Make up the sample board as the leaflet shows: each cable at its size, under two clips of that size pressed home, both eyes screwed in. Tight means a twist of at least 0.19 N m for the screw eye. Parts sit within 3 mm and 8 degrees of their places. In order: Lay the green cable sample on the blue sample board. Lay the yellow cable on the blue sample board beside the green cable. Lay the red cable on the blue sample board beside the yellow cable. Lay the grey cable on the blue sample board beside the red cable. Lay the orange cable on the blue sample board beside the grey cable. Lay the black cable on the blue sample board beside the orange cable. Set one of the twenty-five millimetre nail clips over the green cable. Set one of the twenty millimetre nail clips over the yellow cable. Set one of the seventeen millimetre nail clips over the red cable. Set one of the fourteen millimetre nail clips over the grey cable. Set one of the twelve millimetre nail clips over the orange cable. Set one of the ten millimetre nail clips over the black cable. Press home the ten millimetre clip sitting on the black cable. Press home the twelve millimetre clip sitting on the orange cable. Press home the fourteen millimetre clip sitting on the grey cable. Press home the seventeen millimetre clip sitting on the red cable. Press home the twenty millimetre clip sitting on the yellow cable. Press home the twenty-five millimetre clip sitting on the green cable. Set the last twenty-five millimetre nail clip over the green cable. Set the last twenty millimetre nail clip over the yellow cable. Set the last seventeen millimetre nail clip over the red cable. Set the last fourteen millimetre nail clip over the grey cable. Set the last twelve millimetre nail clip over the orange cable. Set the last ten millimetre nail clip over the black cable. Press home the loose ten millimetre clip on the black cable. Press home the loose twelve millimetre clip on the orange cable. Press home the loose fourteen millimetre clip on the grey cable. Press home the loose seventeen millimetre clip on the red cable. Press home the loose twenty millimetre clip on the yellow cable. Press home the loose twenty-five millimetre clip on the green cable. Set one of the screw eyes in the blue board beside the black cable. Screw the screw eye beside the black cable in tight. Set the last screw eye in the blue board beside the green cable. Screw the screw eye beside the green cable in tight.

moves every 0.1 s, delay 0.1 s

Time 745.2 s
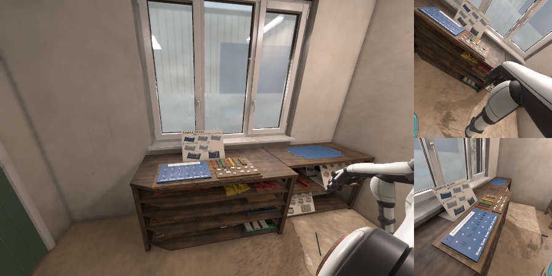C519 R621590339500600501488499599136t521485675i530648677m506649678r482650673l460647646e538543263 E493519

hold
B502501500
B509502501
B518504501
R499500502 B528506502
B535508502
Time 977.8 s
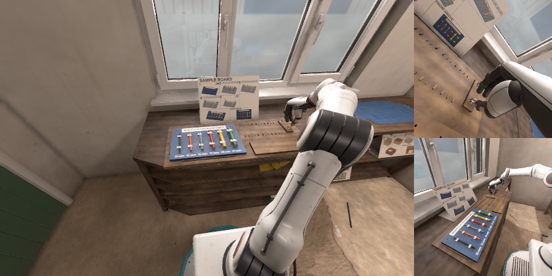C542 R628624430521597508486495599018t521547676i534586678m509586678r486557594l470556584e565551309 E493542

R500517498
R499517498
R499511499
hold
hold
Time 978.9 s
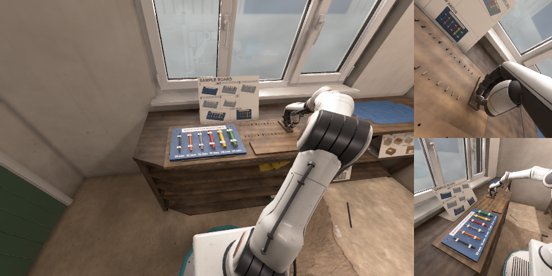C542 R628631430521597508486495599007t522551676i534580678m509580678r486557594l470556584e565551309 E493542

Rt500504500i500494500m500495500
Rt500504500i500495500m500495500
Rt500504500
Rt499500500m500499500
Rt500503499i499497499m500499499r500500499
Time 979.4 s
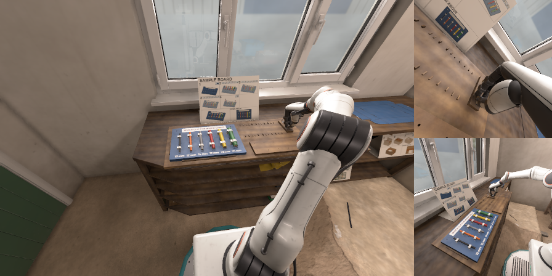C542 R628631430521597508486495599000t522555677i534575679m509575678r486557594l470556584e565551309 E493542

Rt500507498i499495498m500497498r500500496l501501497
Rt501510497i498494498m499496498l501501496
Rm499496498r500500496
R499494499t501509497i498494498m499494498r500500496l501501496
R499489498i499493497r500500496
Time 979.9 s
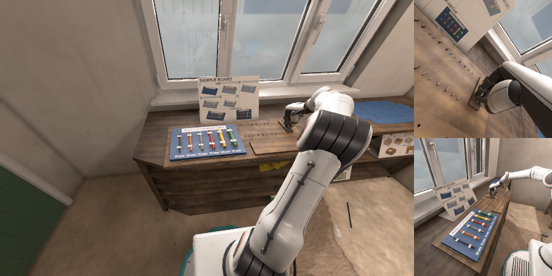C542 R628631430521597508486495599000t522557676i534574679m508574678r486557589l470557580e565551309 E493542

R499480498m500495498r500501496l501501497
R499473498r500501496l500501497
R488471499
R471475498501500500500r500501496l500501497
R457483497
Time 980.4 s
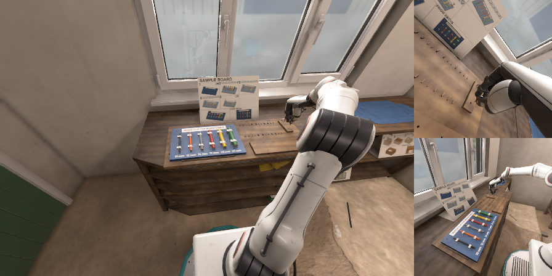C542 R622618429521597509486494599000t521557676i534573678m509573678r486558583l470558575e561548306 E493542

R449492497501500500500r499501497l500501497
R445498497501499500500
R445499496r499502498
R445499496501499501500
R445499497
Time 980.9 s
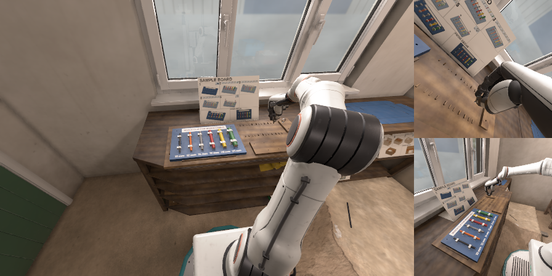C542 R593617428521597512485491599000t521557676i534573678m509573678r485560580l469560572e548540295 E493542

R445499497501500501500
R445499496
R446499496501499501500
R447499497502499501500
R445499497
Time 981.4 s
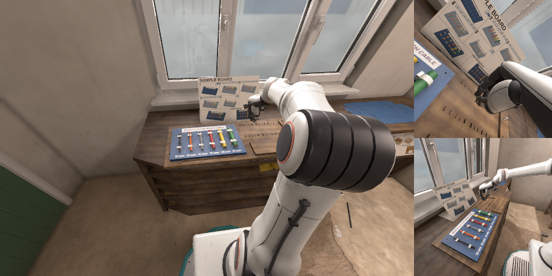C542 R563617426520597514485489598000t521557676i534573678m509573678r485560580l469560572e539537286 E493542

R445499497501499501500
R446499497501499501500
R446500496501499501500
R446499497502499501500
R445499497
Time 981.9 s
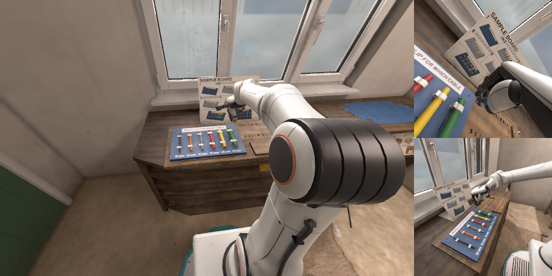C542 R532617425520597517484486598000t521557676i534573678m509573678r485560580l469560572e535536281 E493542

R446499497501499501500
R445499497
R446500496501500501500
R446500497502500501500
R446499497502499501500
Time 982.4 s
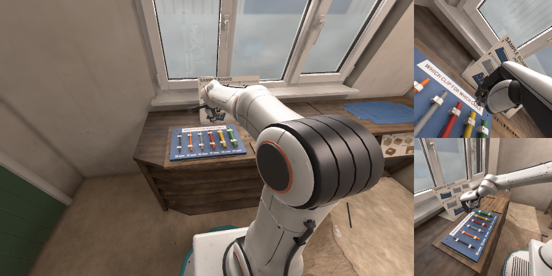C542 R502617423519596519484484597000t521557676i534573678m509573678r485560580l469560572e531536283 E493542

R446499497
R446499497501499501500
R446499496502499501500
R446499496
R446500497501499502500
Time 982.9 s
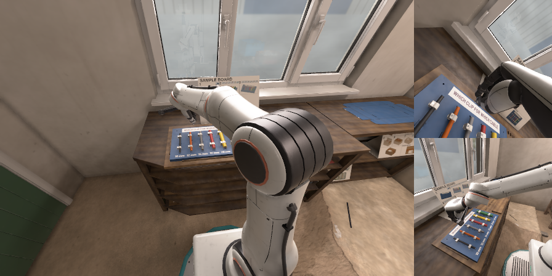C542 R472616421519596522483481597000t521557676i534573678m509573678r485560580l469560572e523538289 E493542

R448503497502499502500
R452506497
R467512498
R486519499
R498515499t502508498i498494498
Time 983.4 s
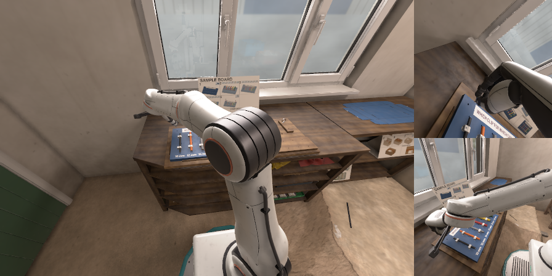C542 R451622420518596523482480596000t521557676i534573678m509573678r485560580l469560572e514542296 E493542

R501506499
hold
hold
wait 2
R502499499
R503499499501500500500
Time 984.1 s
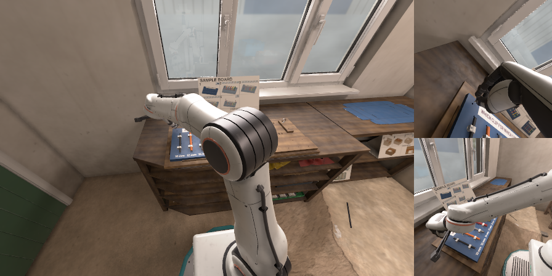C542 R450624420517596523482480596000t522557676i534573678m509573678r485560580l469560572e513542296 E493542

hold
R502498500
hold
hold
R502503499503500498500
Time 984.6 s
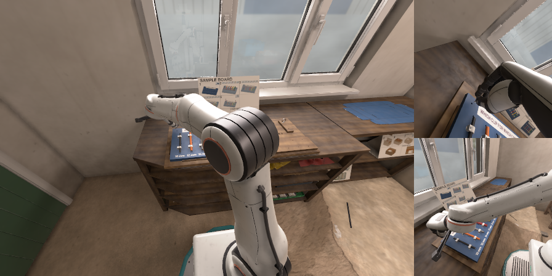C542 R451624420517596524482479596000t522557676i534573678m509573678r485560580l469560572e514542295 E493542

R502507498505500497500
R501506498504500498500
R500503499
R500502499
R501502499
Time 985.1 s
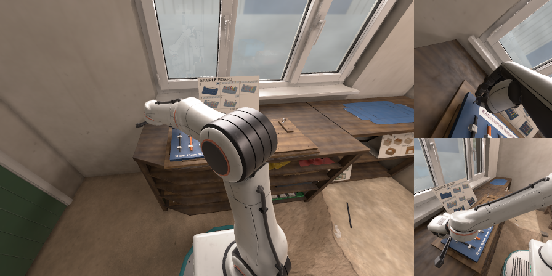C542 R451627420520594529482475595000t522557676i534573678m509573678r485560580l469560572e513542295 E493542

R501502499
hold
R501501500
hold
R501500499
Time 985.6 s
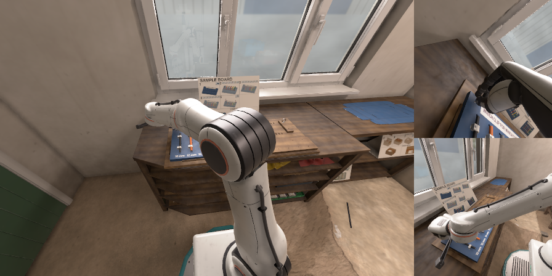C542 R451628420520594529482475595000t522557676i534573678m509573678r485560580l469560572e513542296 E493542

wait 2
Rt502506498i498495498m500497498
Rt501502499i499498499m500499499
Rt500499500i500501500m500501500
Rt500498500i500501500m500501500
Rt500498500i500502500m500502500
Rt500497500i500502500m500502500
Rt500493501i500507500m500507500r500499502l500499502
Rt500489501i500509500m500509500r501496504l500500504
Rt500489501r500498508l500498505
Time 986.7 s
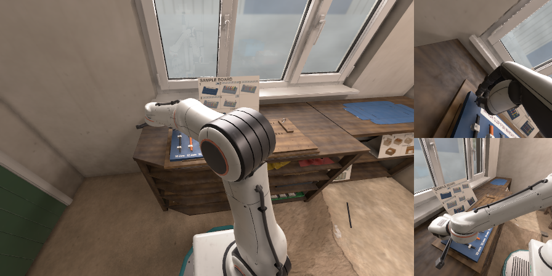C542 R451629420520594529482475595005t521552676i534579678m509579678r486560581l469559573e512542296 E493542

Rt500495500r500499506l501497508
Rt500502500i500501500r500500504
R501498500498502502500r500500503l500500504
R501498500496504504500r500500503l501500503
R501498501494506506500r500500503
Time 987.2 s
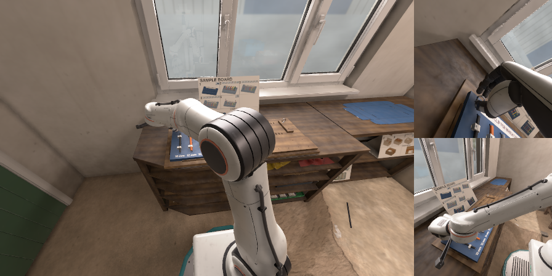C542 R451629420519595527484476596016t521548677i534585678m509584678r486557589l469556582e512543296 E493542

R501499501492507507500r500500503
R501499501491507508500r500500503l501499501
R501498500492507508500
R501498500492508508500
R501499500492507507500r500500501
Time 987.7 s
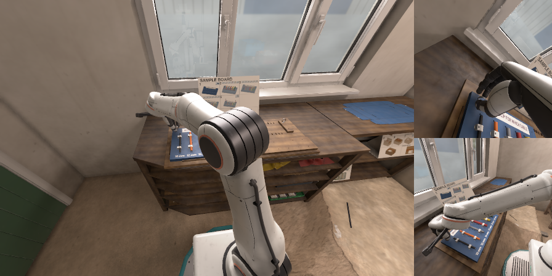C542 R450629420508599510499490600015t521548677i534585678m509584678r486557593l470555585e511545300 E493542

R501499500493506506500
R501498500495504505500
R501499500498502502500
hold
R501498499500500500500
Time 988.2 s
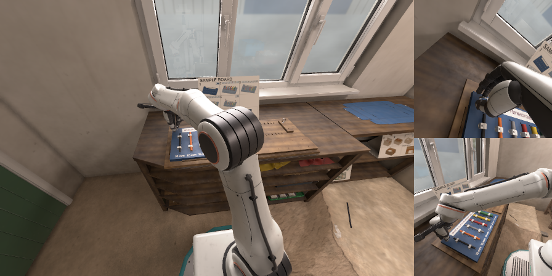C542 R450629420500600500508500600015t521548677i534585678m509584678r486557594l470555585e511546303 E493542

hold
hold
Rt501512499i498499500m498492498
Rt501512498m498492497
Rt501511498m498492497
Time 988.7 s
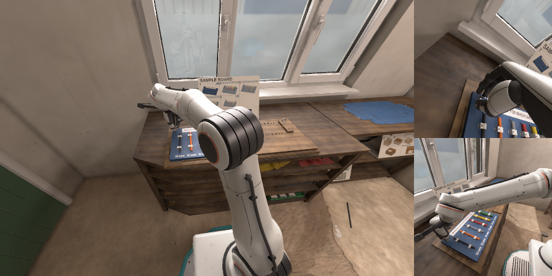C542 R450629420500600500508500600008t522553677i533584678m508581677r486557594l470555585e511546303 E493542

Rt502511497i498500500m499491496
Rt502516495m499491495
Rt503519494
Rt503519494i499500500m500491495
Rt503519493m500491495
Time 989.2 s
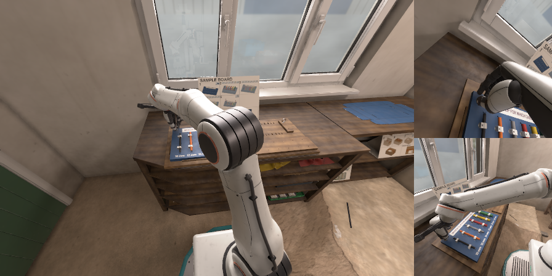C542 R450629419500600500508500600000t522561675i530584678m506577675r486557594l470555585e511546303 E493542

Rt503517493
hold
hold
R502497501501509500500
R502497502501519500500
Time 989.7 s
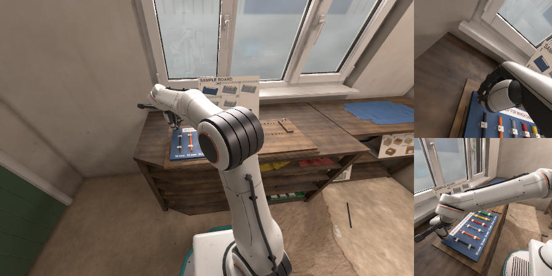C542 R450629419500600500513500599000t522563674i530584678m505576675r486557594l470555585e510546303 E493542

R502497503501524500500
R502497503500526500500
R503497502500527499500
R503497502500525499500
R503497501500522499500
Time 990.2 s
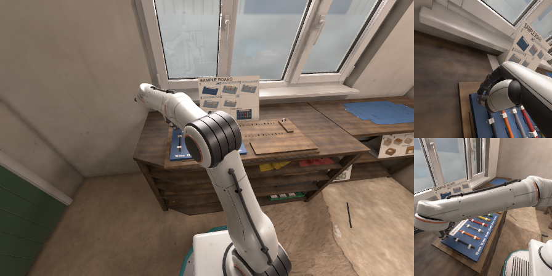C542 R450629420499600500556500583000t523563674i530584678m505576674r486557594l470555585e501554310 E493542

R503497501500517499500
R502497501500510499500
hold
hold
Rt497486503m500505500
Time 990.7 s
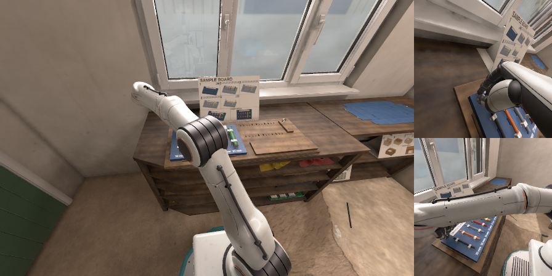C542 R450629421500600500569500573000t523563674i530584678m505576674r486557594l470555585e498558314 E493542

Rt499489502
Rt500490501
Rt499490501m500506501
Rm500506503
Rt498495501m501505503
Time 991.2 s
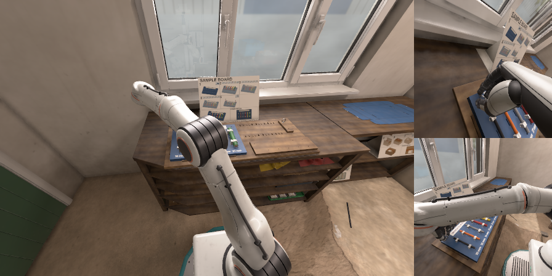C542 R451629421500600500569500572015t521548677i530584678m505584675r486557594l470555585e497558314 E493542

Rt499499500
hold
hold
R501495499t501498500i504504500m503502501
R501490500500498500500
R501486499500494500500
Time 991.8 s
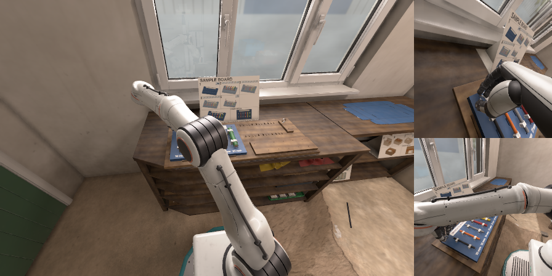C542 R450627421501600500568500573021t520545677i533587678m508588678r486557594l470555585e498558314 E493542

R501485499500488501500t501499500m501501500
R500489498500476501500
R500494497500466500500
R501497496500460501500
R501499496500460501500
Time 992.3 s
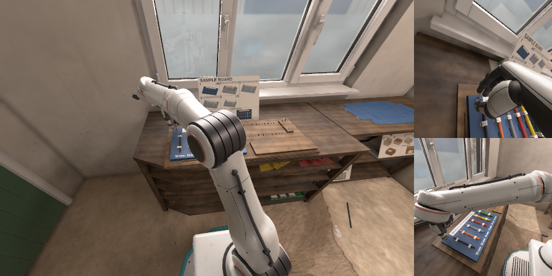C542 R450623420501600499524501597023t521544677i534588678m509589678r486557594l470555585e508548305 E493542

R502499496501464502500
R501498496501469502500
R502498497500473502500
R502499498500476502500
R502499499500479502500
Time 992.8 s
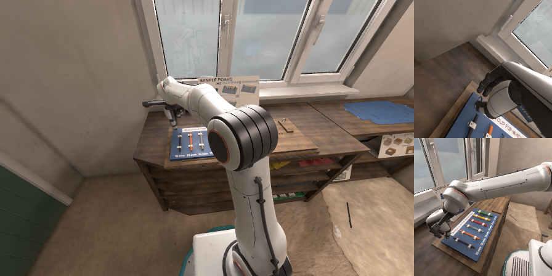C542 R450623419501600500466501594023t521544677i534588678m509589678r486557594l470555585e517543301 E493542

R502498498500480502500
R502499498500480502500
R503499498500480501500
R503499498499479501500
R502499499499479501500
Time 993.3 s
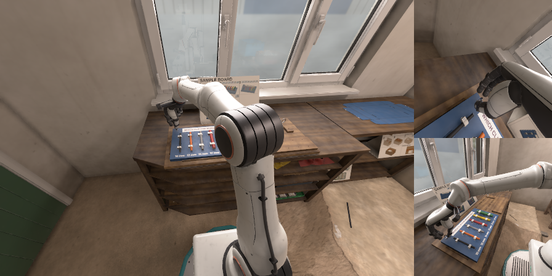C542 R450623418501600501432500574023t521544677i534588678m509589678r486557594l470555585e519544304 E493542

R502499499499478501500
R502499498499476501500
R503499498499474501500
R503500498499472501500
R503500499498469501500
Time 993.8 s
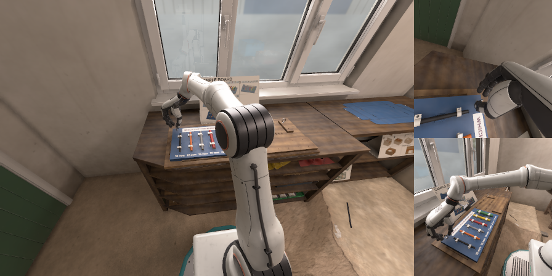C542 R451623418501600502406500534023t521544677i534588678m509589678r486557594l470555585e519549314 E493542

R503500499498467501500
R504501500498466501500
R504503500498467500500
R502508499498478500500
R501512498498488500500
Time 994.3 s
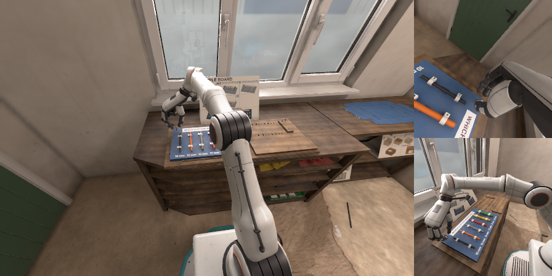C542 R452624418500600502403500478023t521544677i534588678m509589678r486557594l470555585e515565331 E493542

R502512498
R502510499
R501506499
hold
hold
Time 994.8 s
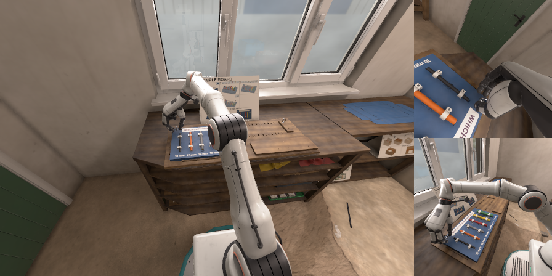C542 R452629417500600500403500474023t521544677i534588678m509589678r486557594l470555585e515567333 E493542

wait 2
R502498500t500503500i500496500m500497500
R502498501t500504499i500497499m500498499
R502499501t501511497i499494498m500495498r500500497l500501497
Rt500502500i500498500m500499500r499500500l500501500
Rt500507498i499496499m500496499r500500498l500500498
Rt501512497i499494499m499494498r500500496l500501497
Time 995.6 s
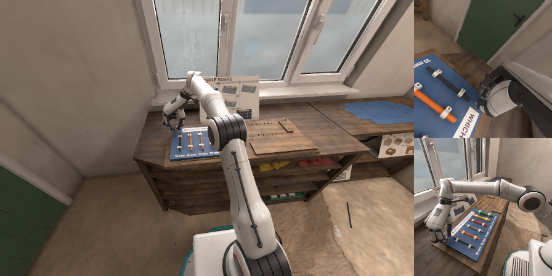C542 R452629418500600500403500474012t522551676i533583678m509585677r486557592l470556583e515568333 E493542

Rt501515495i499493497m499492497l501501496
Rt500494502i501504501m500502501r500500503l500500502
Rt501507500i499506502m499494499
Rt501504502i499505502
Rt501506501i498502501
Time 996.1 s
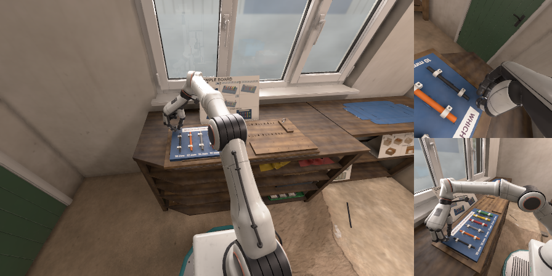C542 R452629418500600500403500474007t522553676i532583678m508579676r486557593l469556584e515568333 E493542

Ri498501500m499492497
Rm499491495
Rm499491495
R501500500500500500500t501505499m499491495
hold
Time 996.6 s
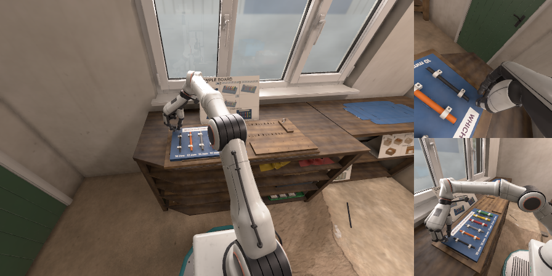C542 R452629418500600500404500473007t521553678i530584678m506577675r486557594l469556584e515568334 E493542

Rm500491495
R502499500
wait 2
R501499500500509500500
R500499500500519500500
R500499500501527500500
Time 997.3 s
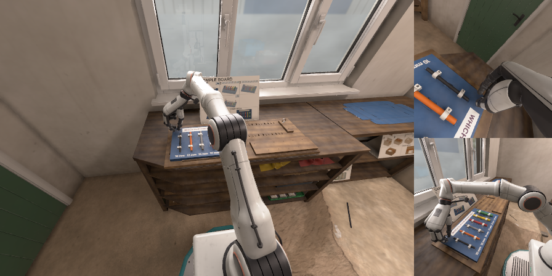C542 R452629418501600499402500482007t521552678i530584678m505576675r486557594l469556584e516564330 E493542

R500499500502532500500
R500499500502533501500
R500499500502532501500
R501499500502530500500
R501499500502528500500
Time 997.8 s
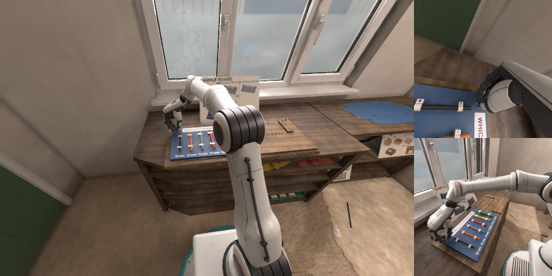C542 R451629418500600499408501538007t520552678i530584678m505576675r486557594l469556584e519549314 E493542

R501499500502526500500
R501499500502524500500
R501499499501522500500
R501499499501521499500
R501499500501520499500
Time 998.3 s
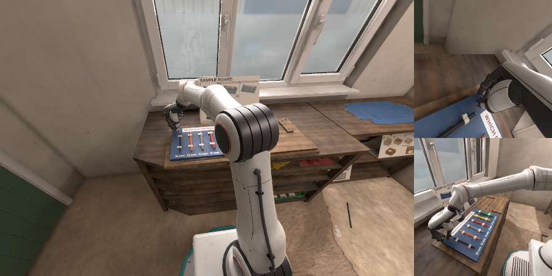C542 R450629419499600499434500575007t520553678i530584678m505577675r486557594l469556584e519545305 E493542

R501499500501520500500
R501499500501520499500
R502499499501521499500
R502499499501522499500
R502499499501523499500
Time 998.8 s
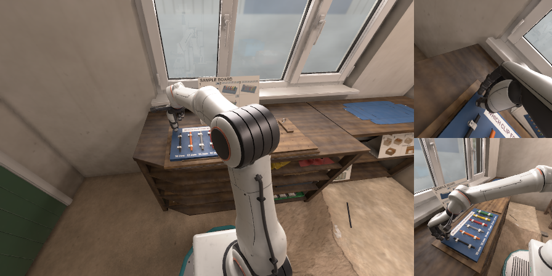C542 R450629419499600499466500594007t520553678i530584678m505577675r486557594l469556584e516544302 E493542

R501499500501525499500
R501499500501529499500
R502499501500534499500
R502498502500539499500
R502498502500540498500
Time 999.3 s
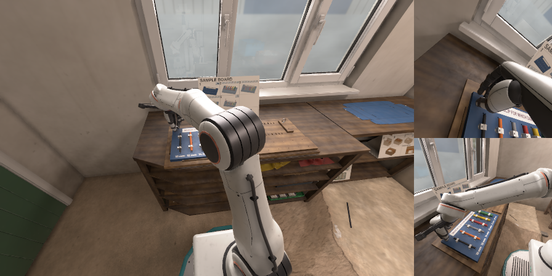C542 R450629420499600500521501598007t520552678i530584678m505577675r486557594l469556584e508548305 E493542

R502498501500538498500
R502499500500530499500
R501498499500519499500
R501498499500510499500
hold
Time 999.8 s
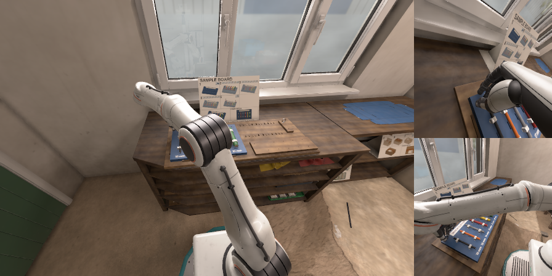C542 R451629421499600500568500574008t520551679i530584678m505577675r486557594l469556584e498557313 E493542

hold
Rt500493500m500505500
Rt502495499
Rt503496499m501505500
Rt500493500m501505500
